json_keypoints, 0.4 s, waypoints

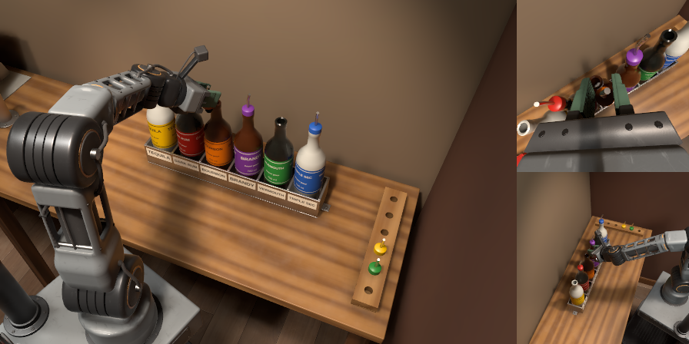R 509 151 1143, 81 -13 -57, -16 -99 0, 28. Camera -84 -461 1844, 52 40 -76, 62 -78 1
{"arm": {"points": [411.5, 166.7, 1211.5, 512.4, 174.6, 1142.8, 504.9, 127.6, 1142.9]}}

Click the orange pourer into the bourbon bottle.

{"arm": {"points": [412.3, 180.8, 1216.3, 511.9, 187.8, 1147.5, 508.1, 152.3, 1147.6]}}
